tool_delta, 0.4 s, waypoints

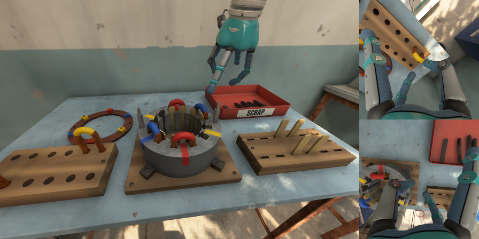R 117 112 341, -4 99 16, 83 12 -54, 26, tips 0 -19 123, 96 0 108, 0 20 123, -96 0 108. L -353 124 128, 0 100 -1, 10 -1 -100, 26, tips 0 20 123, 94 0 111, 0 -20 123, -94 0 110. Base. Head 0 36. Camera 1127, 0 58 81, 100 0 0

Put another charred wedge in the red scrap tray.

R405502498490487457501t500499500i500500500m500500499r500500500 L500500500500500500501t500500500i503500498m500500500r497500497 B500500500
